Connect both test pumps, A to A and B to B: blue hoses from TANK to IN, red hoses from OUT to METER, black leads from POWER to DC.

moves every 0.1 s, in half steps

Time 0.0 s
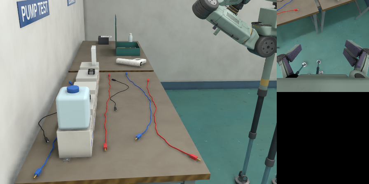C522 R615559648451585520528494596120e579518576

hold
B504503500
B514509500
B528517499
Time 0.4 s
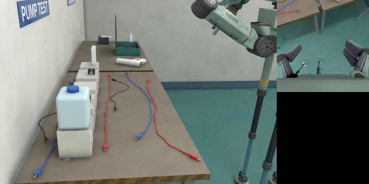C522 R612559646451585520528494596120e577518575

B540525499
B547530499
B549531499
B546528499
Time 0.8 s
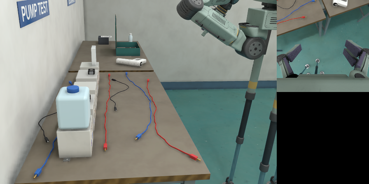C522 R592559635451585520529494596120e558518564

B537523499
B524515500
B510507500
hold
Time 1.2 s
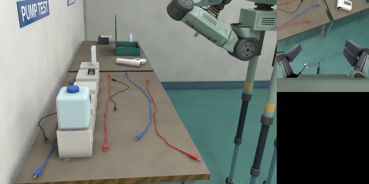C522 R583560629451585520529494596120e547519557

hold
hold
hold
hold
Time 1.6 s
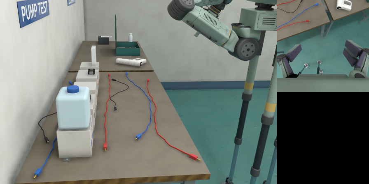C522 R584559630451585520529494596120e547518558

R481506498499502498460
R459514497498504496460
R436522494498506495460e480552446
R422526494497508493460e490544425
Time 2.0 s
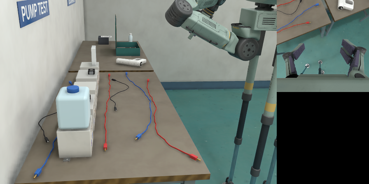C522 R574563629454587520532495595102e544525552

R411528492497510493460e497546416
R401530490497510493460e508536413
R397534490497510493460e509540423
R395534491495510494460e502548442
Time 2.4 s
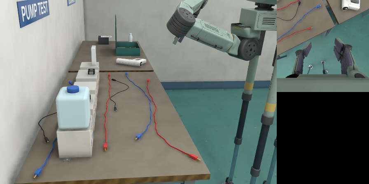C522 R554569627461590520538496592065e545533534

R397534492495510494460e497554460
R397532490494510492460e497552469
R395532491496510491468e496550477
R397534492495510494500
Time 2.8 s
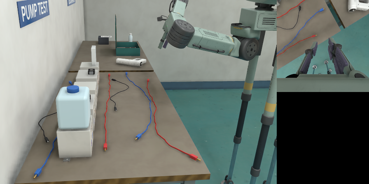C522 R533576625469593519545496589029e544544528

R395536491495510494500
R395534491495510494500
R395532491495510494500
R397532492495510494500
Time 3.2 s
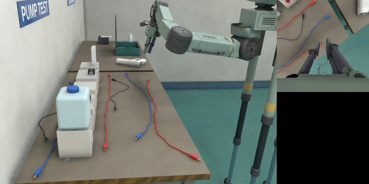C522 R511583623476595517551497586020e543551528

R397532492493510494500
R395534491493510494500
R393534492493510494500e484518538
R396534493495510494500e483516545
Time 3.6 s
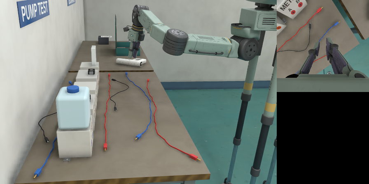C522 R492589622481597515556498583020e540554533

R396536493493510494500e484514551
R399536491494510496500
R408544491494510496500
R423550491494508496500
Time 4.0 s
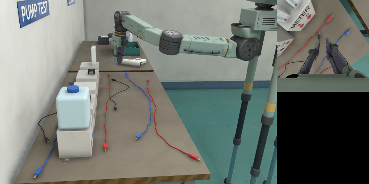C522 R470599619488599511563499578020e537557545

R455550494
R485540496498502501500
R499524498
hold
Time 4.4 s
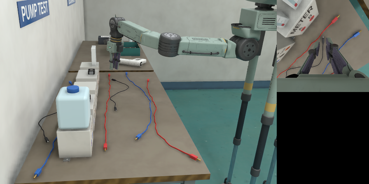C522 R466606618489599510564500577020e536560549

hold
hold
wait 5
R504514498
R505534496
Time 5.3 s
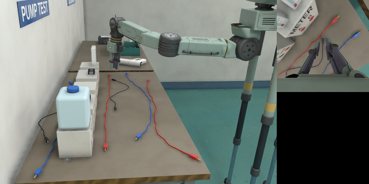C522 R466607618488599510564500577020e536560548

R507558492
R511570491
R512566492
R506546495
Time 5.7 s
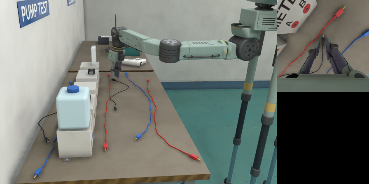C522 R468620617488599510564500577020e537567545

R504522498
R502506499
hold
hold
R500502500
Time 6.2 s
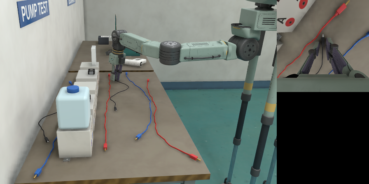C522 R469622616488599510564500577020e537568544

R499504498
R501508497
R501508497
R502508499
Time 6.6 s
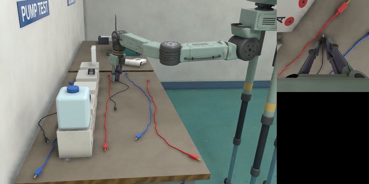C522 R469623616488599510564500577019e537569544

R500500500
hold
hold
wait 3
R501500502501500502480
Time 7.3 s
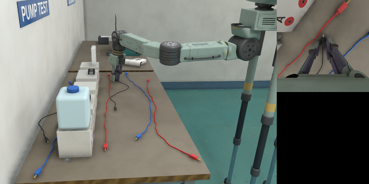C522 R469623616488599510564500577020e537569544

hold
R501500502
hold
hold
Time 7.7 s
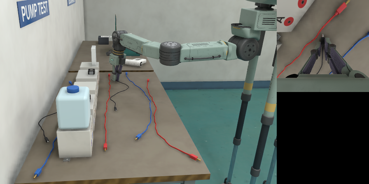C522 R469623616488599510564500577010e537569543

hold
R500482500
R501460497500498500500
R501430484500490500500
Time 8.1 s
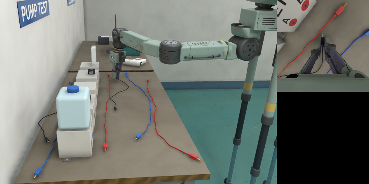C522 R469618616487599510563500578009e537567543

R502416466500480500500
R503432448500470500500
R504460437500464500500
R505482429500460500500
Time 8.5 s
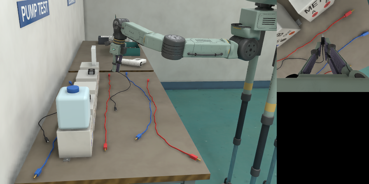C522 R470606605485599507544500590009e539560536

R504492428500460500500
R504498428500460500500
R505498429500460500500
R503500430500460500500
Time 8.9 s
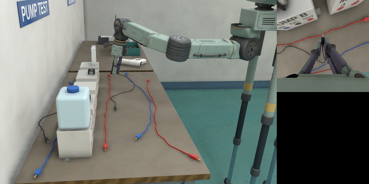C522 R470605592483598504521500598009e543559526

R503504428500460500500
R499520430500462500500
R495536441497466499500e514522474
R492544464497478499500
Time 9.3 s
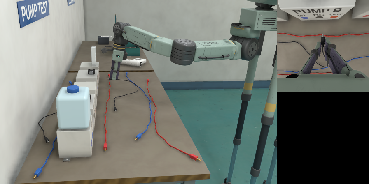C522 R470610577483599498491500600009e546561518

R489544485
R493526499
R498510501
hold
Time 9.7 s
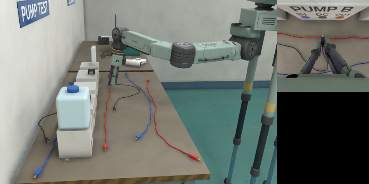C522 R469615576483598497490501599009e546564518

hold
hold
hold
hold
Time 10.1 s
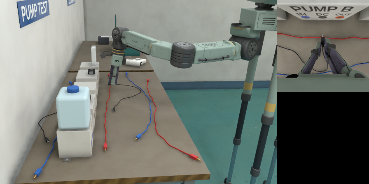C522 R469615576483598498490501599009e546564518

hold
hold
hold
hold
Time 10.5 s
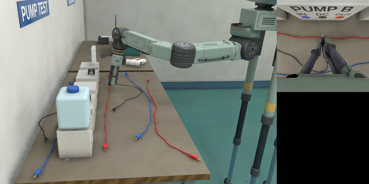C522 R469615576483598498490501599009e546564518

hold
hold
R488502499
R477504497
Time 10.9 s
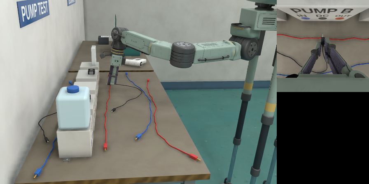C522 R467615576483599498490501599009e546564519

R470506496
R467506495501500502500
R468504497
R470504496
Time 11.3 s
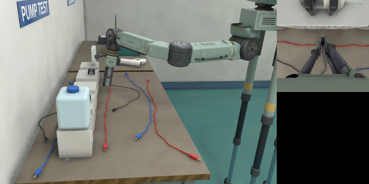C522 R461616576483598498490500599009e544564523

R472502497
R474500496
R476500496502500504500
R476500496501500506500
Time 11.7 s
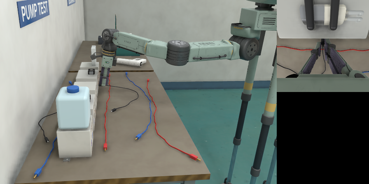C522 R457616575483598499490500600009e542564526

R479500497
hold
hold
R496500500499500503500
R501500502500500500500
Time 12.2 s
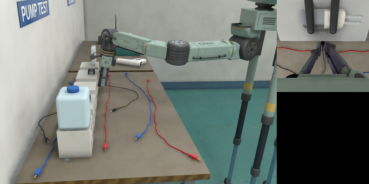C522 R456616575483598498490500600009e542564527

R503500501
R503500501
hold
hold
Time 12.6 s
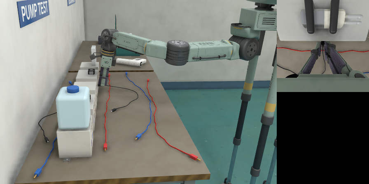C522 R456616575482598498490500600009e542564527

R503500501501500497511
hold
hold
R500500500
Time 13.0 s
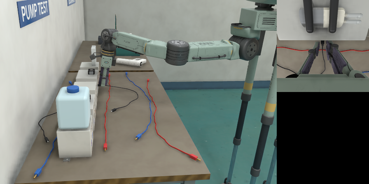C522 R456616575484599499490500600020e542564527

R506494499
R518484501
R533470490501494502500
R548460469501486502500
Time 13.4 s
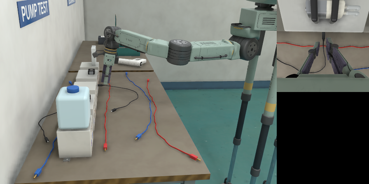C522 R460613575483599499489499599020e544563524

R551460444501476502500
R541470426503470503500
R531482413503464503500
R524492408503462503500
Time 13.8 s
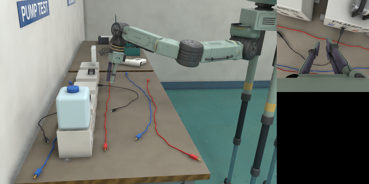C522 R469606558481598496466497594020e552560510

R519494408503464503500e540508449
R518496408503464503500
R516496409502464505500
R518496408501462506500
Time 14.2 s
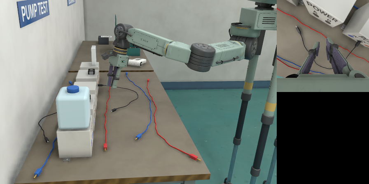C522 R473605539478597493443493582020e561562499

R516494409500464504500
R516496409500464504500
R517504413502464504500
R516518420500466504500
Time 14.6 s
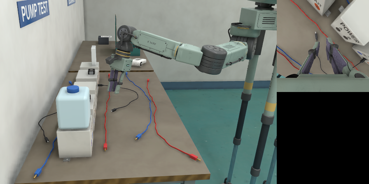C522 R476605521478597489424490565020e569562492

R511528442499474503500
R505536473
R503530497500496500500
hold
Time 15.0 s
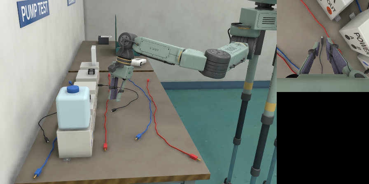C522 R477612516478597486419490558020e573565489

hold
hold
hold
R501512502
R502524504
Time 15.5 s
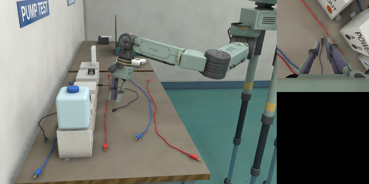C522 R477613516478597486419490558020e573565489

R502540505500498500500
R502546508
R503542507
R501530506
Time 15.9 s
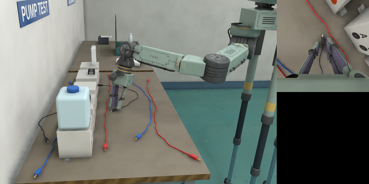C522 R478622518478597486418490557020e573570489

R499514503
R500506500
hold
R500500500500500500480
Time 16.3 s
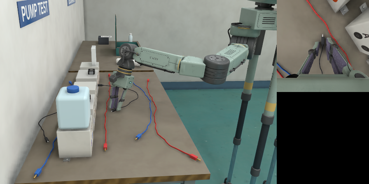C522 R478623518478596486418490557020e573571489

hold
hold
hold
hold
